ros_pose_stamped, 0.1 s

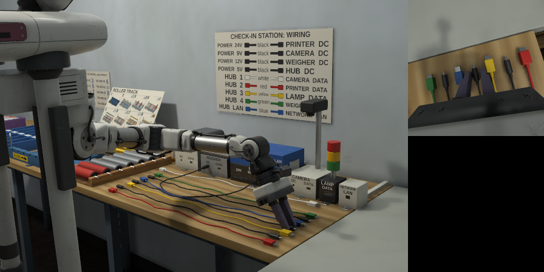R 650 -370 16, -1 -50 -87, -100 3 0, 21. Base. Camera -360 -1030 523, 71 67 -21, 68 -73 -4
pose: {position: {x: 0.6504, y: -0.3705, z: 0.0155}, orientation: {x: 0.674, y: -0.693, z: 0.180, w: 0.183}}
gripper: {position: 0.0213}
base: {forward: 0.0000, left: 0.0000, turn_left: 0.000}

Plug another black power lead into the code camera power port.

pose: {position: {x: 0.6501, y: -0.3706, z: 0.0154}, orientation: {x: 0.674, y: -0.693, z: 0.180, w: 0.182}}
gripper: {position: 0.0003}
base: {forward: 0.0003, left: -0.0001, turn_left: 0.000}
